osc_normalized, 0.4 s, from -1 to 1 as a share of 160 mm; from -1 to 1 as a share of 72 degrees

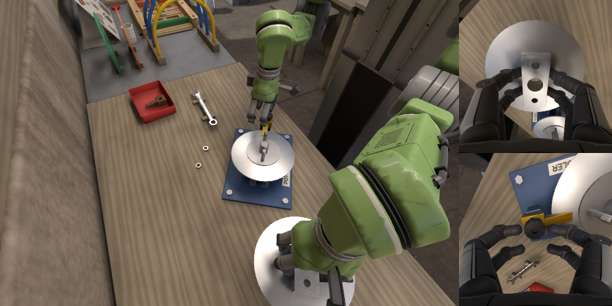R 297 -77 914, 0 0 -100, 78 62 0, 37, tips 19 -27 130, 18 26 131, -18 26 131, -18 -26 131. L 477 314 975, 0 0 -100, 78 -63 0, 35, tips 18 25 146, 18 -26 146, -18 -26 146, -18 25 146. Base. Camera 635 324 1416, -29 -52 -80, -87 49 0

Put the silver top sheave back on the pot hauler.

[0.035, 0.078, 0.001, 0.004, 0.003, 0.626, 0.58, 0.000, 0.035, -0.002, 0.000, -0.027, -0.001, 0.000, -0.029, 0.001, 0.000, 0.033, 0.000, 0.000, 0.000, 0.000, 0.000, 0.000, 0.000, 0.68, 0.000, 0.000, 0.000, 0.000, 0.000, 0.000, 0.000, 0.000, 0.000, 0.000, 0.000, 0.000, 0.000, 0.000, 0.000]
